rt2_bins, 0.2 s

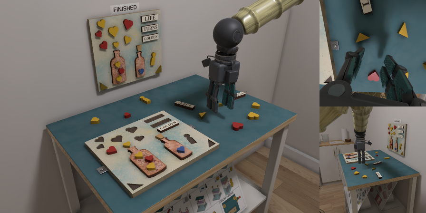R 570 -109 63, 1 1 -100, -37 -93 -1, 48. Base. Camera 157 582 477, 63 -62 -47, -71 -70 -2

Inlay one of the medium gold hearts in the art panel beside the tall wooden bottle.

0 118 93 128 128 128 125 146 128 128 128
